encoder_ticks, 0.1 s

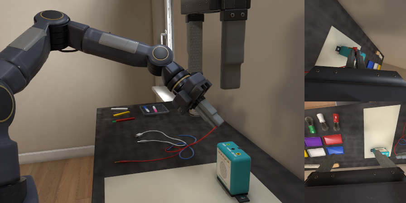R joints -33 33 7 72 -19 89 42, 446 8 316, 0 0 -100, 0 100 0, 110. L joints 64 49 64 95 -28 34 -157, 569 273 134, 51 -56 -66, 26 -63 73, 5. Torso joints 495. Camera 310 -333 379, 16 95 -28, 98 -18 -5
1669,2422,2129,2867,1830,3057,2531,110,2777,2610,2777,3126,1724,2436,258,5,495

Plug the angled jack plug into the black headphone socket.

1668,2422,2129,2866,1830,3059,2531,110,2822,2643,2835,3194,1734,2337,284,0,494
